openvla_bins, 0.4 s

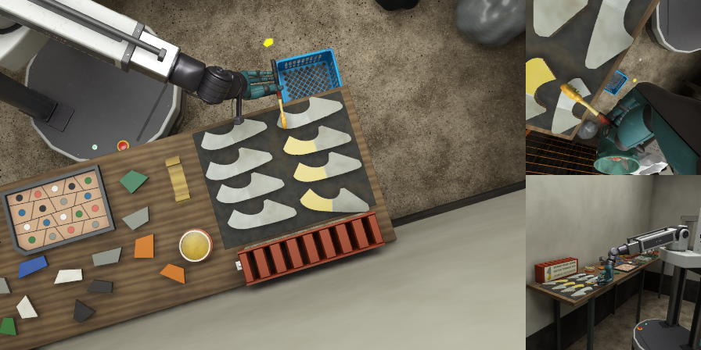R 36 -228 1298, 92 -16 35, -36 -6 93, 5, tips 15 36 122, 21 58 122, 5 55 123, -13 54 119, -27 53 107. Base. Camera 2144, 0 -9 -100

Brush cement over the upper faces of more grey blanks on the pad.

125 107 148 126 130 126 0 128 128 128 128 128 128 128 128 128 128 128 128 128 128 128 128 128 128
